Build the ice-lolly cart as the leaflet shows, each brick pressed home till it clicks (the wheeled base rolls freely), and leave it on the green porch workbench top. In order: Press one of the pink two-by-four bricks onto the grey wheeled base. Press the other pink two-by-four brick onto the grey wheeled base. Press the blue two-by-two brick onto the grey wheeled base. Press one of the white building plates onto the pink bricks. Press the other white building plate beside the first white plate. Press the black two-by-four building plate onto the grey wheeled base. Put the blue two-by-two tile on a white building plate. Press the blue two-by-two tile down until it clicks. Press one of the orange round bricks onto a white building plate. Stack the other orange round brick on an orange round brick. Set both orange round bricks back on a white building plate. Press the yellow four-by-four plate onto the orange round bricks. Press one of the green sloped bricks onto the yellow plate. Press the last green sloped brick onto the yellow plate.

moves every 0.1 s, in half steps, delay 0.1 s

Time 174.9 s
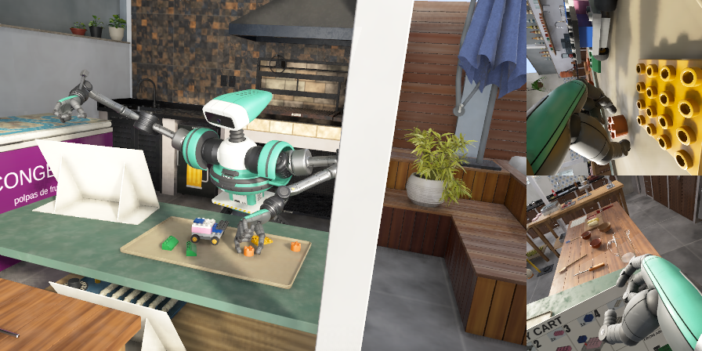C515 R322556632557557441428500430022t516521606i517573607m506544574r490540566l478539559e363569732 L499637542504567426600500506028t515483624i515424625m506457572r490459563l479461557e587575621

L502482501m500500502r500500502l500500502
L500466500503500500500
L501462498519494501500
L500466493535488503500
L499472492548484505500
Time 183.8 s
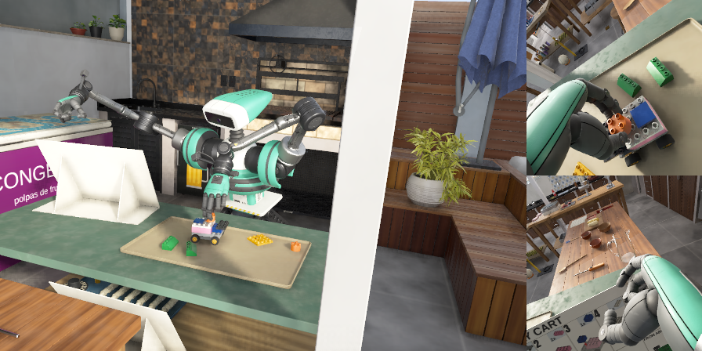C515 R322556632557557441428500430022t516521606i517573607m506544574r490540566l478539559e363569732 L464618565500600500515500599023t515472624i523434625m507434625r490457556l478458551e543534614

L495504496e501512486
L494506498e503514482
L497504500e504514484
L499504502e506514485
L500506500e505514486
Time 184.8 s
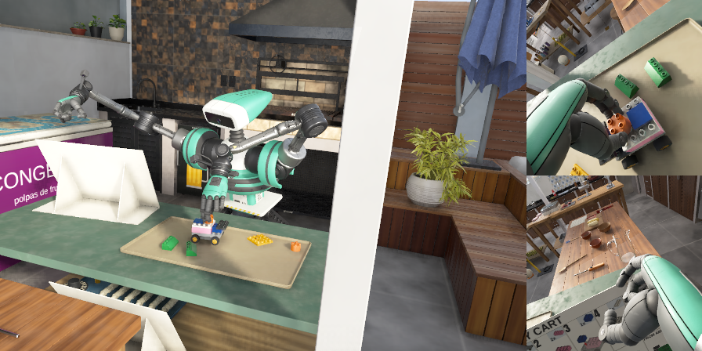C515 R322556632557557441428500430022t516521606i517573607m506544574r490540566l478539559e363569732 L463620565500600500515500599023t516472624i523434625m507434625r490457556l478458551e545540608

hold
hold
L500510500
L500514500
L503518500
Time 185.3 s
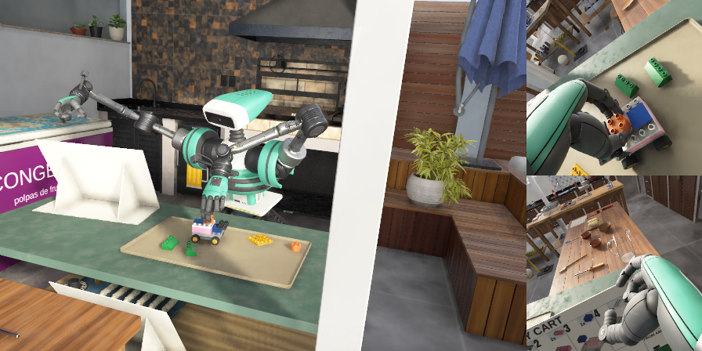C515 R322556632557557441428500430022t516521606i517573607m506544574r490540566l478539559e363569732 L463620565499600500515501599023t516472624i523434625m507434625r490457556l478458551e545540608

L503518500
L503518500
hold
L503520500
L503522500
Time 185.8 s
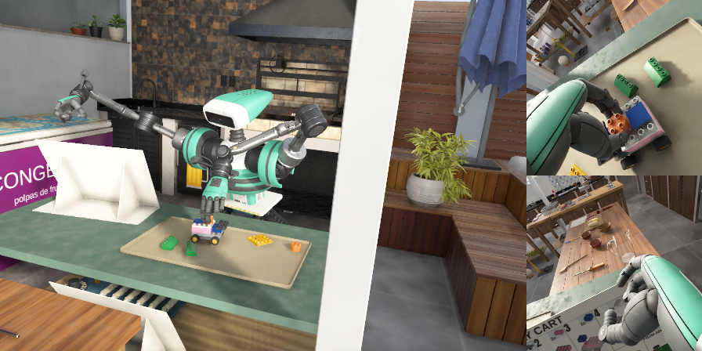C515 R322556632557557441428500430022t516521606i517573607m506544574r490540566l478539559e363569732 L463621565499600499515501599023t515472624i523434625m507434625r490457556l478458551e545540607

hold
hold
L503524500
hold
hold
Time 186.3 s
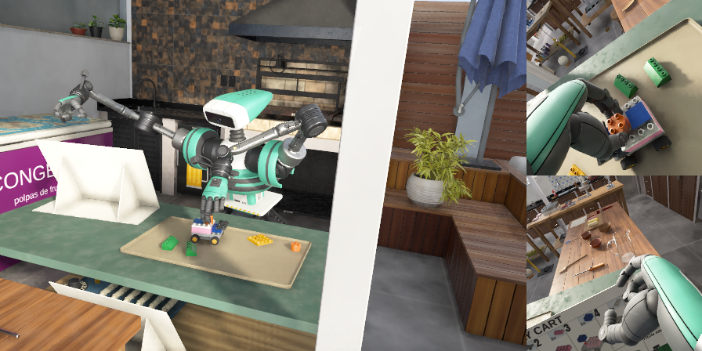C515 R322556632557557441428500430022t516521606i517573607m506544574r490540566l478539559e363569732 L463621565499600499515502599023t515472624i523434625m507434625r490457556l478458551e544540607

hold
L501500498501500498500e505504496
L503498500t504465485i498518494m498517493e506508495
L503500500503498500500t501487497i499506499m499506498e506508495
Lt500501500i500499500m501500500
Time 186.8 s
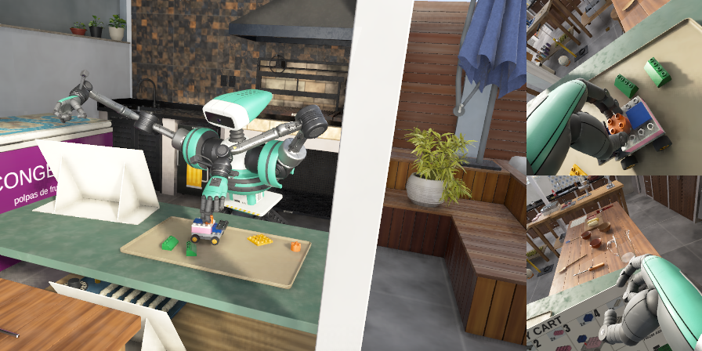C515 R322556631557557441428500430022t516521606i517573607m506544574r490540566l478539559e363569732 L463621565499600499515501599023t515472624i524434625m506434625r490457556l478458551e546541607

L502500501501500498500t500501500m501499500
Lt500502500i500498500m501498500
Li499498500m500498500
Lt500506500i499495500m500495500r500501501l500501501
Lt500508500i500492500m500491500r500501502l500500503
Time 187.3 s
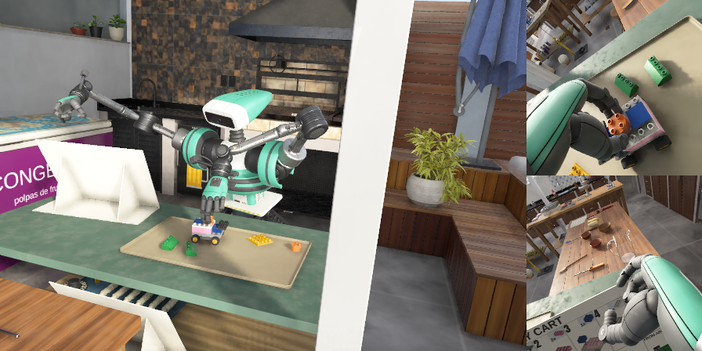C515 R322556632557557441428500430022t516521606i517573607m506544574r490540566l478539559e363569732 L463621565500600500514500599029t515475624i523431626m507431625r490457556l478458551e545541607

Lt500506500i500494500m500493500r500502506l500501504
Li501498500m500498500r500501504l501502506
L503498500r500501506
L507484500499502502500r500501505l501501502e522514496
L518468498500506503500l500500502e546528494
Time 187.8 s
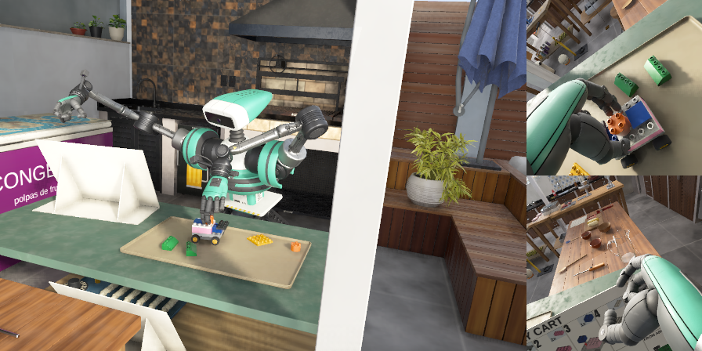C515 R322556632557557441428500430022t516521606i517573607m506544574r490540566l478539559e363569732 L464621565500600500514500599042t515482624i524425626m507425625r490459563l478460557e547542606

L542470493502514504500r500500502e580546501
L570482489503522507500r500500501
L591500487501528508500
L599506485503532510500e635642528
L587512489503528507500l501501501e601652524
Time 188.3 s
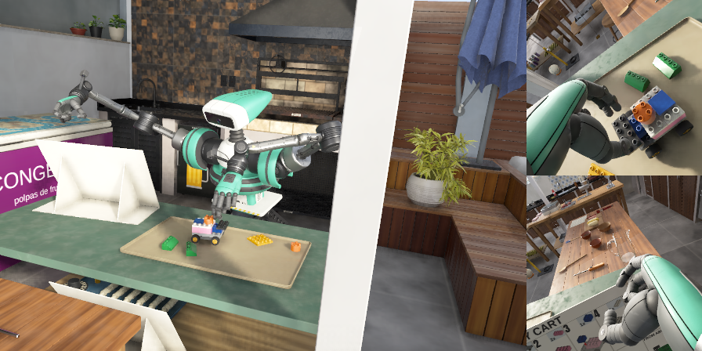C515 R322556632557557441428500430022t516521606i517573607m506544574r490540566l478539559e363569732 L478616563495600501531500595042t515482624i524425626m507425625r490460566l478460559e575563610

L565512492502522504500
L546508494502518501500
L541508495503516502500e498680496
L545508493503514502500e490646507
L564512490503518502500e492618529
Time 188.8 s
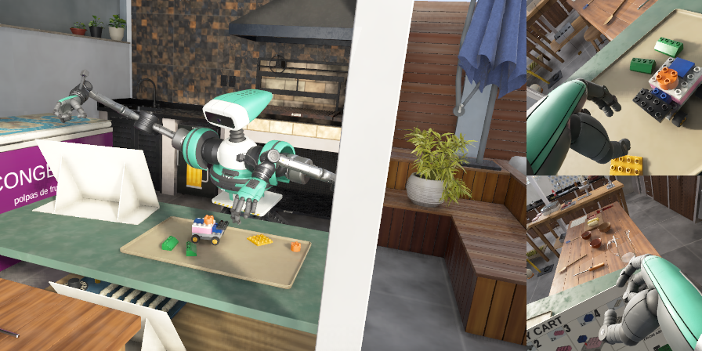C515 R321556632557557441428500430022t516521606i517573607m506544574r490540566l478539559e363569732 L492618561490599505548500588042t515482624i524425626m507425625r490460566l479461560e581606611

L591514487505528504500e491608543
L611516483505534506500
L615520484508536506500
L605518484506534505500
L594514486508530503500
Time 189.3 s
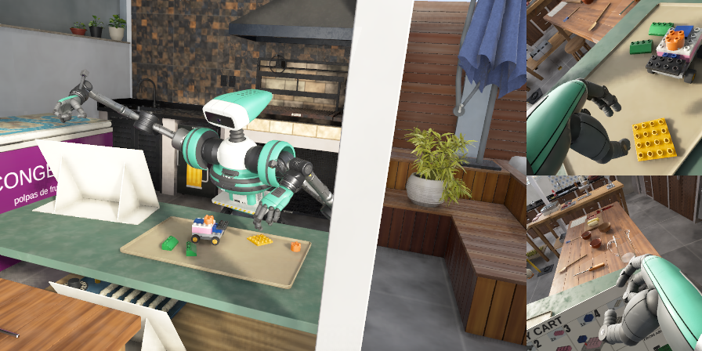C515 R322556632557557441428500430022t516521606i517573607m506544574r490540566l478539559e363569732 L515622558487598513569500573042t515482624i524425626m507425625r490460566l479461560e579628621

L584512486508526503500
L574510489506524502500
L564510490506520502500
L555508493504518501500e518476503
L539506494503512500500e521472505
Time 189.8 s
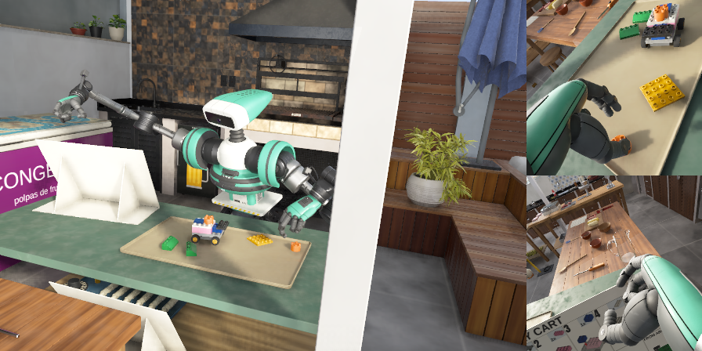C515 R322556632557557441428500430022t516521606i517573607m506544574r490540566l478539559e363569732 L534625556487597521583499557042t515482624i524425626m507425625r490460566l479461560e580627622

L520502497
L506500499500502500500
hold
hold
L497514500
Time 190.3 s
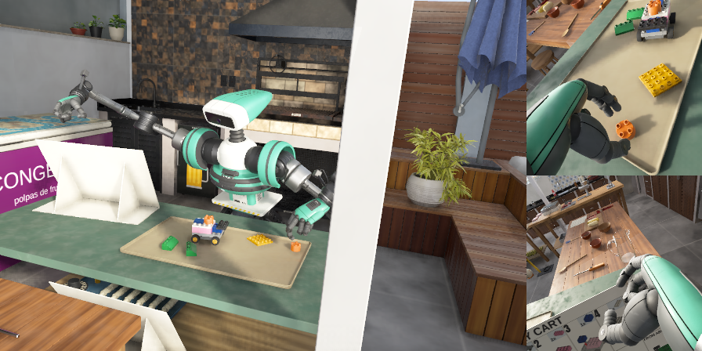C515 R322556632557557441428500430022t516521606i517573607m506544574r490540566l478539559e363569732 L538626555488597522585499553042t515482624i524425626m507425625r490460566l479461560e581625623

L496530499500500503500
L497538500
L498536499
L500530500
L499522502
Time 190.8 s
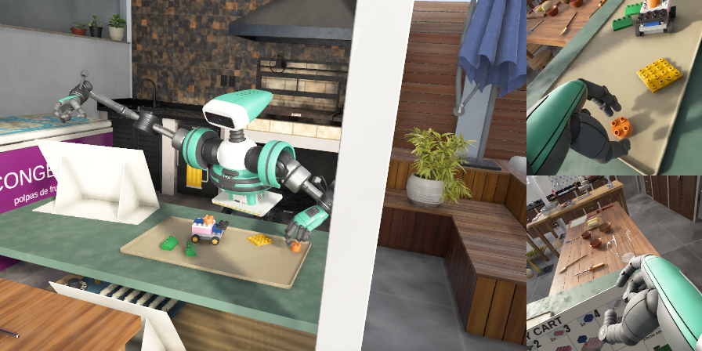C515 R322556632557557441428500430022t516521606i517573607m506544574r490540566l478539559e363569732 L537633555487597522585500553042t515482624i524425626m507425625r490460566l479461560e580629625

L500512500
L500504500
hold
Lt500497500i500504500m499503500
Lt500495500i500506500m499505500
Lt500495500i500506500m500505500
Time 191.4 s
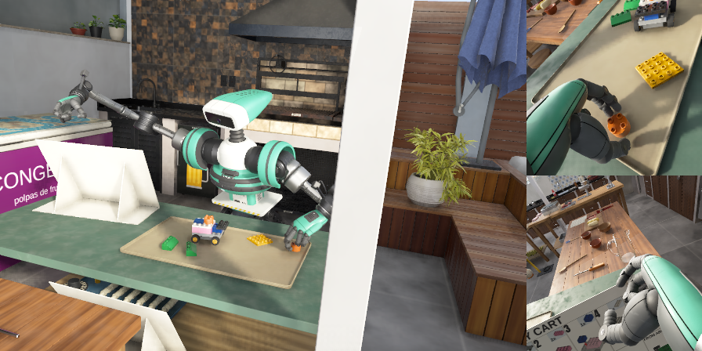C515 R322556632557557441428500430022t516521606i517573607m506544574r490540566l478539559e363569732 L537636555487597522585500553039t515481624i524427626m506427625r490460566l479461560e580629626

Lt500495500i500507500m500505500
Lt500496500i500507500m500505500
Lt500496500i500507500m500505500
Lt499500500i499502499m500505500
Lm500503500
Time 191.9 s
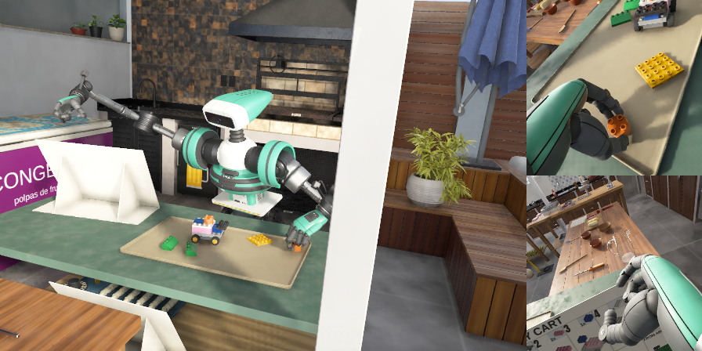C515 R322556632557557441428500430022t516521606i517573607m506544574r490540566l478539559e363569732 L537636555487597522585500553027t515477625i525435626m506434626r490460566l479461560e580629626

Lt501481495i498511497m500507497r500500499l500499499
Lt504464487i497519494m499514493r500500497l500500497
Lt504464486m499514493l501500497
Li497519493m499515493r500500497l501500497
Lt504466487r500500497l501499497
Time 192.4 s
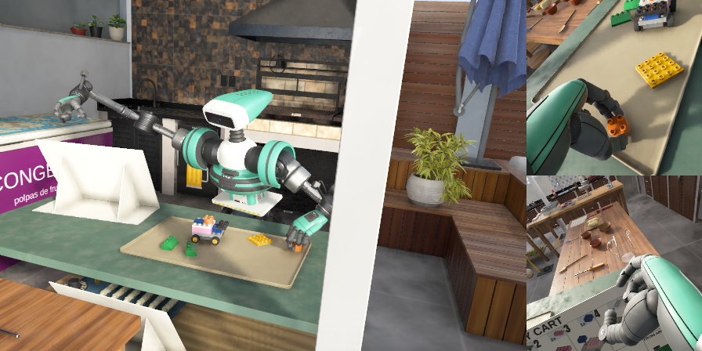C515 R322556632557557441428500430022t516521606i517573607m506544574r490540566l478539559e363569732 L537636555487597522585500553023t515474624i523436626m505436625r490460563l479461557e580629626

hold
Lr500500497l500500498
Lr500500497l500500498
L497490500
L494476501500502500500
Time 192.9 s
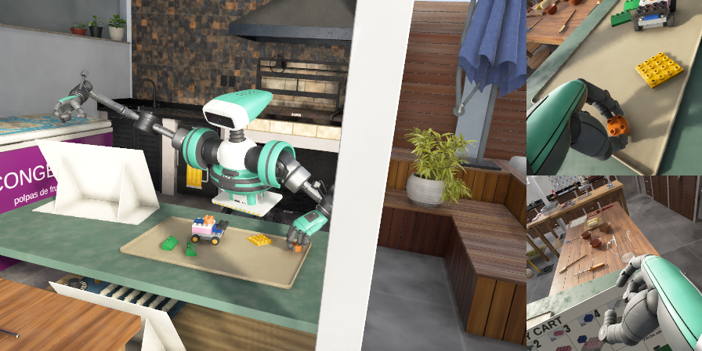C515 R322556632557557441428500430022t516521606i517573607m506544574r490540566l478539559e363569732 L537635555486597522585500553023t515474624i524436626m505436625r490460559l479460553e580629626

L482462502500506500500r500499498l500499498
L461458506500510500500
L434460509500516500500
L412464513500522500500r499499499l500499499
L395466513500526500500t504464486i497520493m500516493
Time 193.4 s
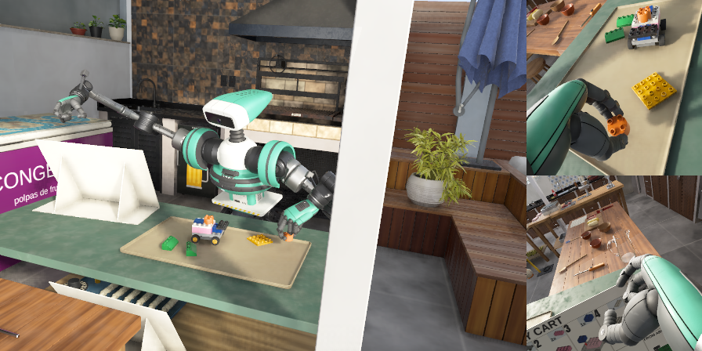C515 R322556632557557441428500430022t516521606i517573607m506544574r490540566l478539559e363569732 L525626557489597523590499543023t515474624i524436626m505436625r490459557l478459551e581622619

L382468513500530500500t505460482i497522491m500518491r499498499e503416451
L396474514500526503500t506457479i497525490m500520490e505410459
L431482510500516503500t506455477i496526489
L459490505500508503500i494524490m499521490
L469492502500506503500i489518492m499524488
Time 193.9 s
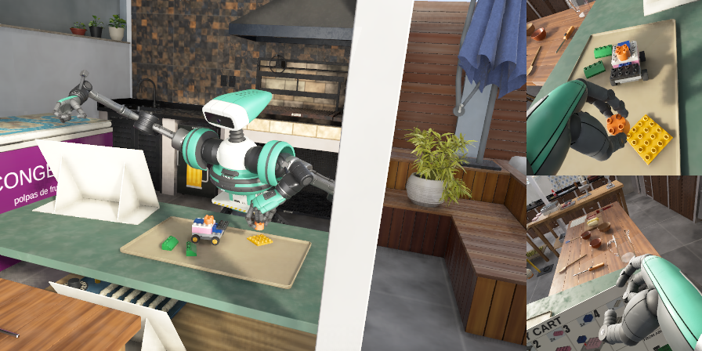C515 R322556632557557441428500430022t516521606i517573607m506544574r490540566l478539559e363569732 L504621559495597525597498526018t512471623i531443624m506433626r490458556l478458551e581603610

L469492502500506503500t509459479m499527486
L470492503499506502500
L472490502499506502500t512459480i496516493m494533483
L470494503500508503500t506477488i497516493m501510496r500499500
L466492503499508502500t500514508i501495503m502490508r500502510l501503509
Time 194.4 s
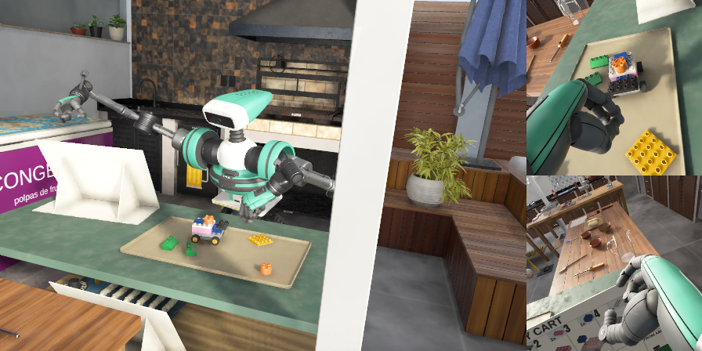C515 R322556632557557441428500430022t516521606i517573607m506544574r490540566l478539559e363569732 L497619560495597526598500520000t516449617i524448623m505456616r490457556l478458551e578602606

L472494505500506500500t499512508i500499503m501491510
L486494502t498509506i499501501m500493508
Lt498503503i499505500m500499504r500500503
Lt500494498i499505498m500503499
L502500497500494500500t501490496i498505498m500504497r500500499l500499499
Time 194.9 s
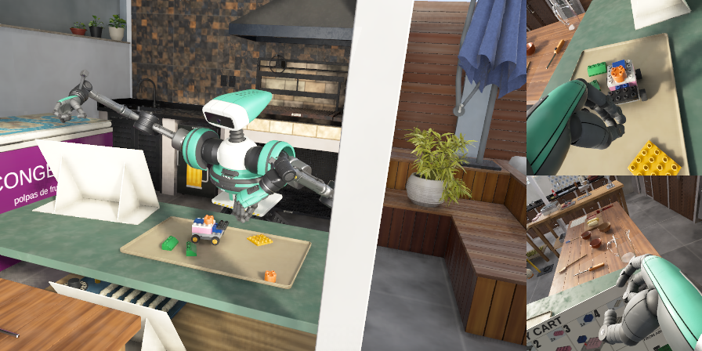C515 R322556632557557441428500430022t516521606i517573607m506544574r490540566l478539559e363569732 L493618561496597526598500517000t516459624i524448625m506449625r490460566l479461560e574606603

L508502481500474500500t500500499i500496500m500495499r500500499
L515502469500452500500t500516501i501485501m500483501r500501500l500499500
L520504462500442500500t499524501i501479500m501477501r500500501l500500501e550418543
L518504461500440500500i500480500m500481501e545382550
L518504458500438500500e532380548
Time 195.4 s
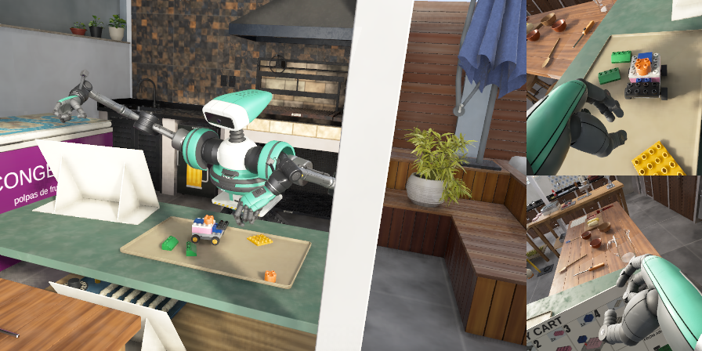C515 R322556632557557441428500430022t516521606i517573607m506544574r490540566l478539559e363570731 L497619553487596523585499552033t515477624i524430625m507428625r490460566l478461560e583592610

L518504458499438502500t500505500
L518504461499438502500i500499500
L519508460500438500500
L519506460500438500500
L518506461500440500500
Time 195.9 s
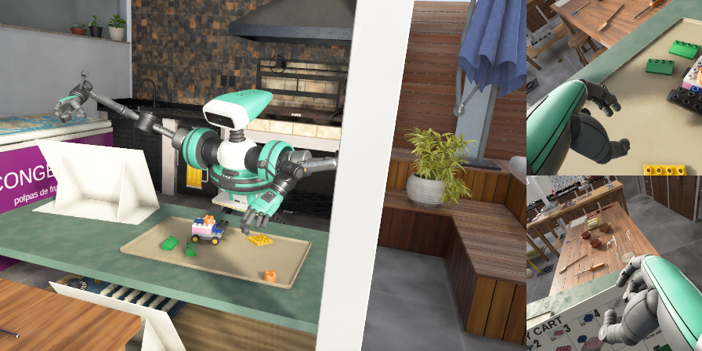C515 R322556632557557441428500430022t516521606i517573607m506544574r490540566l478539559e363569732 L501620543477597513547499588042t515482624i524425625m506425625r490460566l478461560e584573617

L517504463500440500500
L517506463500438500500
L518506461500438500500e470448491
L516506460500438500500
L516506460500438500500
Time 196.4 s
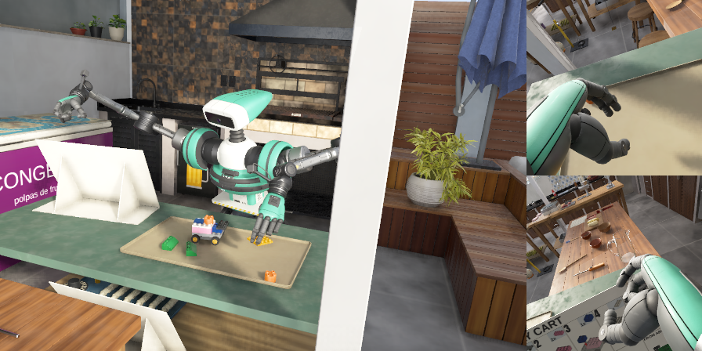C515 R322556632557557441428500430022t516521606i517573607m506544574r490540566l478539559e363569732 L505622532474597500496499600042t515482624i524425625m506425625r490460566l478461560e578561616

L515506462500438500500
L516506460498438499500
L516506460498438499500
L516506460500438500500
L515506462500440500500
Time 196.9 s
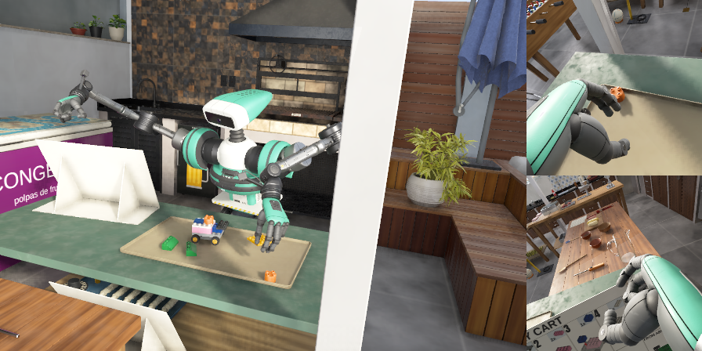C515 R322556632557557441428500430022t516521606i517573607m506544574r490540566l478539559e363569732 L509624522478597486445500584042t515482624i524425625m506425625r490460566l478461560e564552608

L515506462500440500500
L515506462500440500500e433498459
L515504459500438500500e438516456
L515506459500438500500e443530452
L515506459500440500500e446540451
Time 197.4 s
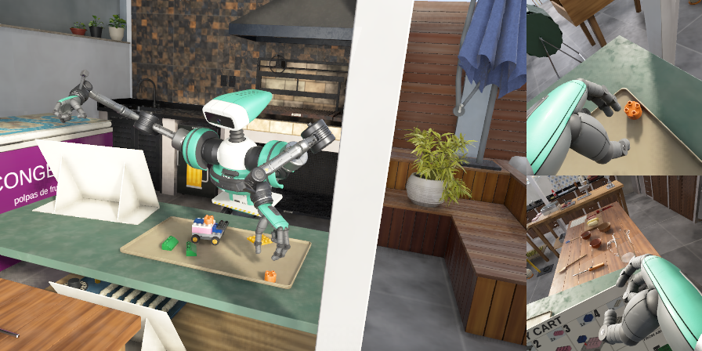C515 R322556632557557441428500430022t516521606i517573607m506544574r490540566l478539559e363569732 L513625512488597477410500544042t515482624i524425625m506425625r490460566l478461560e548554597

L516506460500440500500e446550451
L516508460500442500500e443560452
L513508465500450500500e444552462
L507504480500470500500e465534477
Le487514491
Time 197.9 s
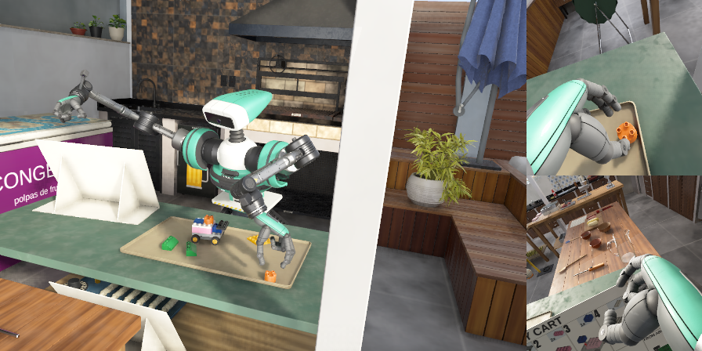C515 R322556631557557441428500430022t516521606i517573607m506544574r490540566l478539559e363569732 L517627503499597475400500502042t515482624i524425625m506425625r490460566l478461560e536565587

hold
hold
L497514500
L493528500
L492534501
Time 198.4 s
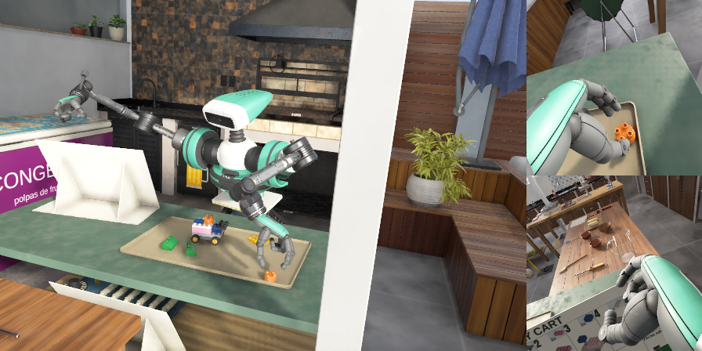C515 R322556632557557441428500430022t516521606i517573607m506544574r490540566l478539559e363569732 L516629503499597474400500502042t515482624i524425625m506425625r490460566l478461560e535567587

L496530502
L499526502
L502520501
L500510500
hold
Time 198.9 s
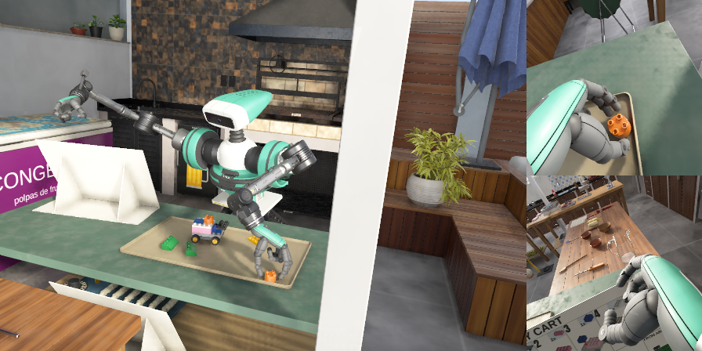C515 R322556632557557441428500430022t516521606i517573607m506544574r490540566l478539559e363569732 L516635503499597474400500502042t515482624i524425625m506425625r490460566l478461560e535569586

hold
Lt500497500i500503500m500503500
Lt500494500i500505500m500505500
Li500505500m500505500
Lt500495500i500505500m500505500
Lt500496500i500505500m500505500
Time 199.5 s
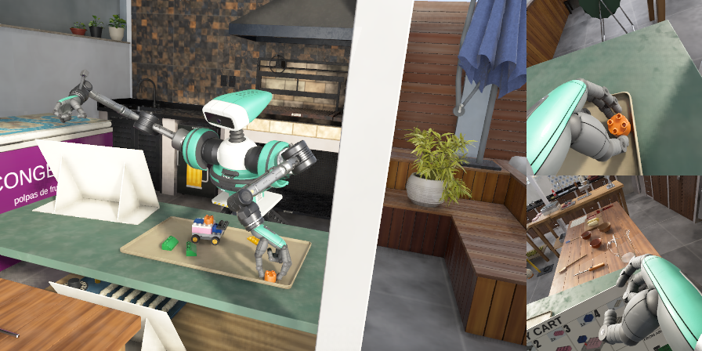C515 R322556632557557441428500430022t516521606i517573607m506544574r490540566l478539559e363569732 L516635503499597474400500502031t515476624i524430625m506430625r490460566l478461560e535569586

Lt500496500i500505500m500505500
Lt500501500i500505500m500505500
Lt500496499i500502499m500502499
Lt501489497i499504499m500504498r500500498l501500498
Lt502481495i499505498m500505497r500500497
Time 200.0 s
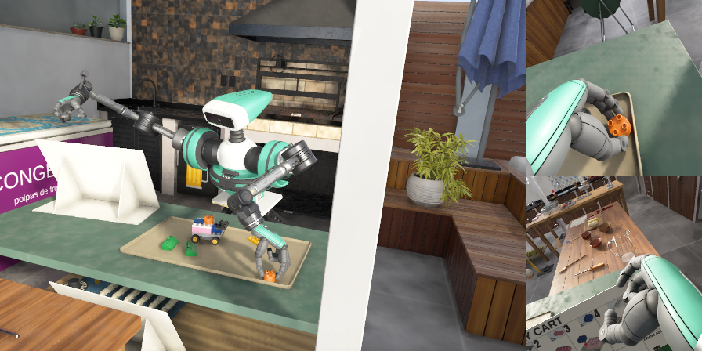C515 R322556632557557441428500430022t516521606i517573607m506544574r490540566l478539559e363569732 L516635503499597474400500502026t515475624i524434625m506434625r490460566l478461559e535569586

Lt502482495i499507498m500507497l501500497
Li499508498m499508497r500500497l501500497
Li499509498r500500497
Lt501484496l501500498
Lr500500497l500500498
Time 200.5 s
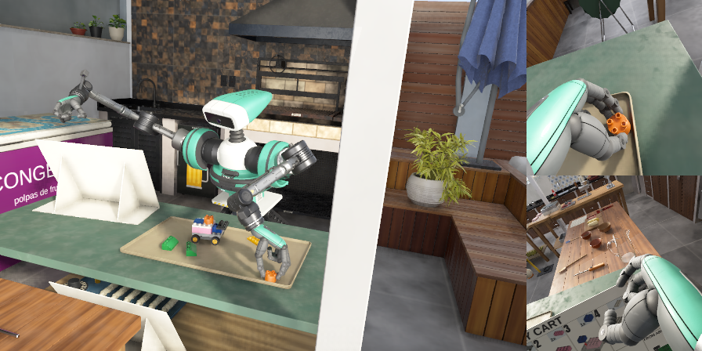C515 R322556632557557441428500430022t516521606i517573607m506544574r490540566l478539559e363569732 L516635503499597474400500502024t515473624i524433625m506434625r490460561l479461555e535569586

hold
L499490502500502500500r500499497l500500498
L498474503500506500500
L492462511500518500500r500499498l500499498
L482462524500536500500
L477470532498548499500
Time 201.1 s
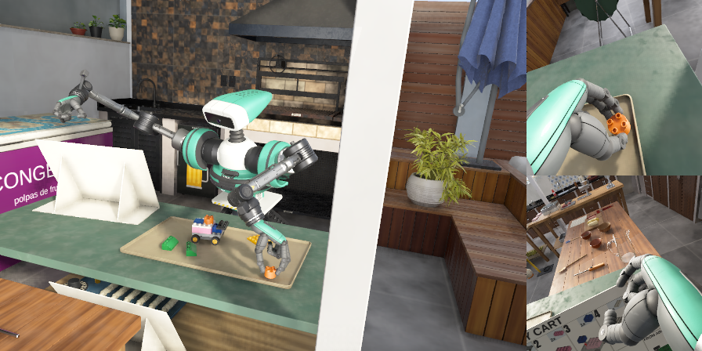C515 R322556632557557441428500430022t516521606i517573607m506544574r490540566l478539559e363569732 L514630504497597474401500510024t515473624i524434625m506434625r490459558l479460552e540565589

L475478534498552499500r500499499l500499499
L474482533500552500500
L472484532500552500500
L474488533500552500500r499499499l500499499
L474490533500552500500
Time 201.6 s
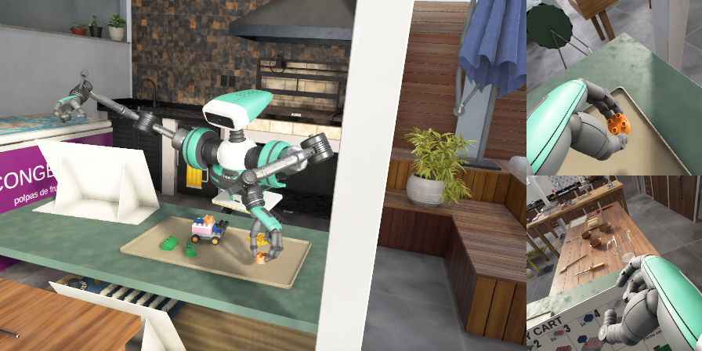C515 R322556632557557441428500430022t516521606i517573607m506544574r490540566l478539559e363569732 L507625513487597477415501553024t515473624i524434625m506434625r490458557l478459551e555562595

L474488533502552501500
L475488531500554500500
L475490531499554502500
L473490530499552502500
L472490532500552500500
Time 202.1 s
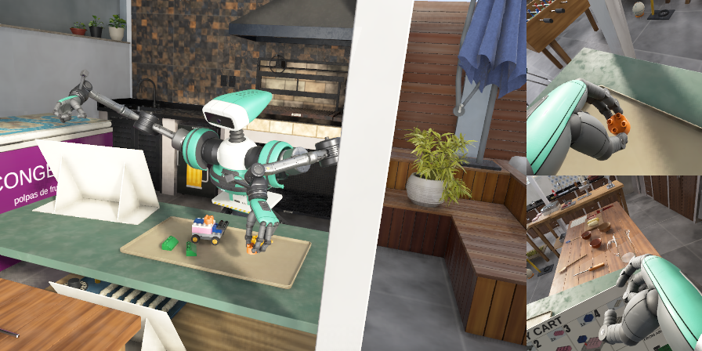C515 R322556632557557441428500430022t516521606i517573607m506544574r490540566l478539559e363569732 L500623521478597486447501585024t515473624i524434625m506434625r489458556l478458551e567567601

L472488532500552500500
L472490532502552501500
L473488530500552503500
L473488530499552502500
L473488530499554502500
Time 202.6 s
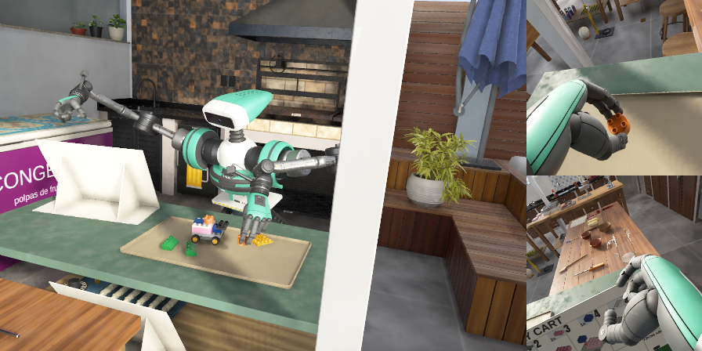C515 R322556632557557441428500430022t516521606i517573607m506544574r490540566l478539559e363569732 L493620529474597497490500599024t515473624i524434625m506434625r489458556l478458551e575574605

L472490532500554500500
L472490532500552500500
L472490532500552500500
L473488530500552500500
L473488530500552500500
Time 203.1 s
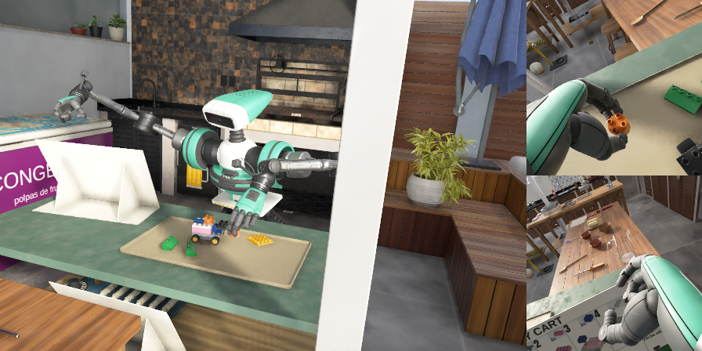C515 R322556632557557441428500430022t516521606i517573607m506544574r490540566l478539559e363569732 L486618538476597509535500594024t515473624i524434625m506434625r489458556l478458551e576576606

L471490531499552502500
L471490531499554502500
L471490533500554500500t501484496i498509497m501508497r500499500
L472488532500552500500
L469490532502552501500
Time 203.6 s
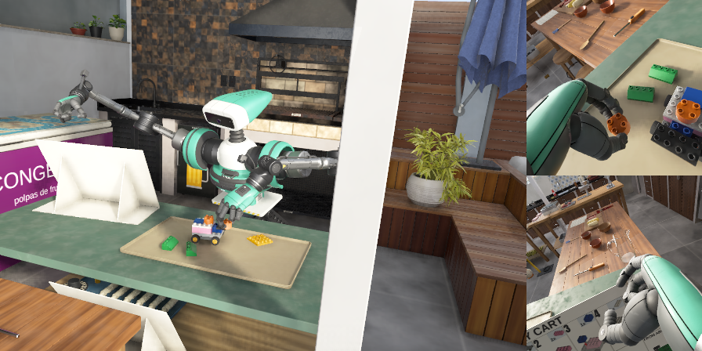C515 R322556632557557441428500430022t516521606i517573607m506544574r490540566l478539559e363569732 L479615546483597518573500568025t515474624i524434625m506434625r490457556l478458551e573573603

L469490532502552501500
L469490532500552500500
L472490532500552500500
L471490533499554502500
L471490533499554502500
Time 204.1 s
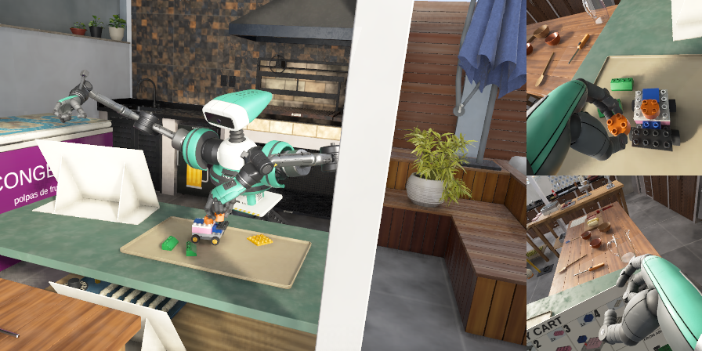C515 R322556632557557441428500430022t516521606i517573607m506544574r490540566l478539559e363569732 L472613554493597525596500529025t514474624i524434625m507434625r490457556l478458551e564569598

L469492532500552500500
L469494532500552500500
L469496532500552500500
L475502528500546500500
L482510522502532501500
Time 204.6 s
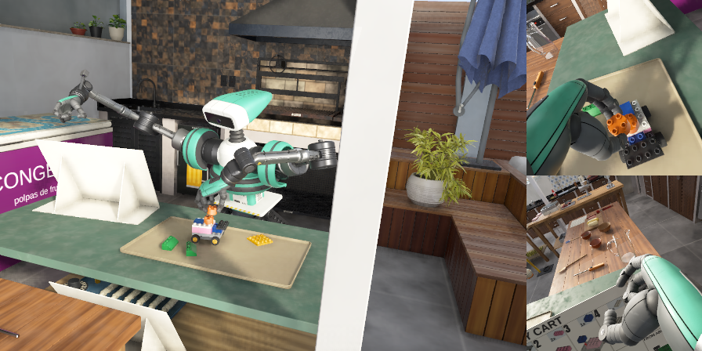C515 R322556632557557441428500430022t516521606i517573607m506544574r490540566l478539559e363569732 L465611562504597525599500483025t514474624i524434625m507434625r490457556l478458551e552566592

L491512513502518501500
L498508506
L500502503500502500500
hold
hold
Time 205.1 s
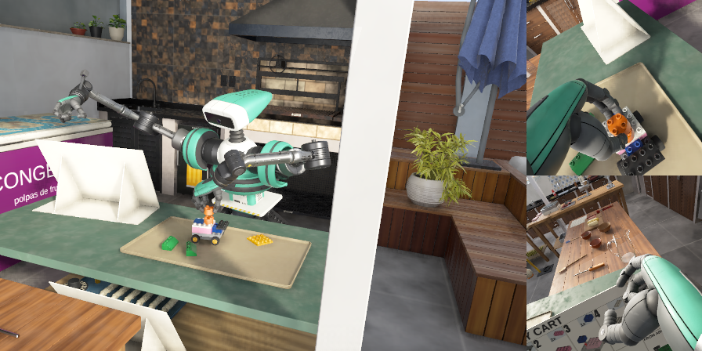C515 R322556632557557441428500430022t516521606i517573607m506544574r490540566l478539559e363569732 L463613565507597525596501472025t514474624i524434625m507434625r490457556l478458551e550567591

hold
L502502497
L504504495
L502506497
L501508498
L500510500
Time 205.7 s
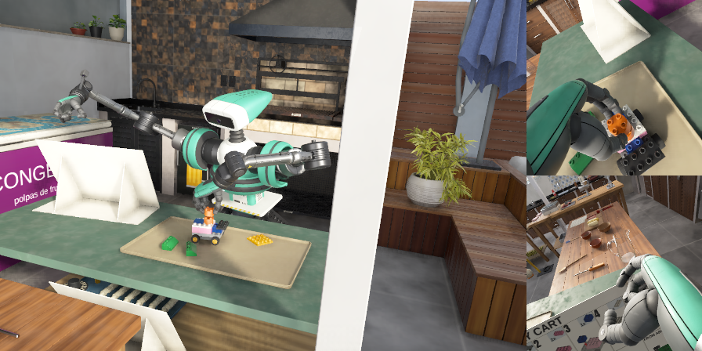C515 R322556632557557441428500430022t516521606i517573607m506544574r490540566l478539559e363569732 L463615564507596525596501472025t514474624i524434625m507434625r490457556l478458551e550567591

L500510500
hold
hold
hold
L500502500t502478493i499510497m499510496l501500501
